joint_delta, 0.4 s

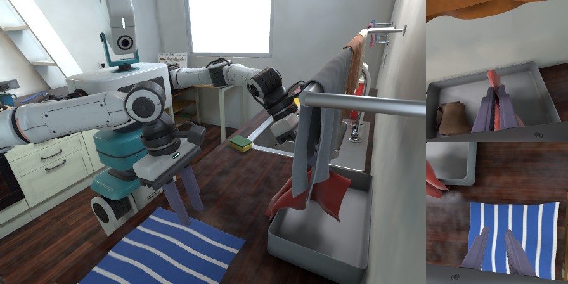R joints 110 50 -99 90 -77 85 -137, 535 -258 1073, 15 13 -98, -5 -99 -14, 33. L joints 100 -6 -96 35 -104 65 -136, 749 2 1096, 62 -2 -79, -3 -100 0, 9. Torso joints 397. Base. Camera 823 -566 1444, -52 73 -44, 83 55 -6

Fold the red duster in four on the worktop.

L528544500595498527546499 B500500500
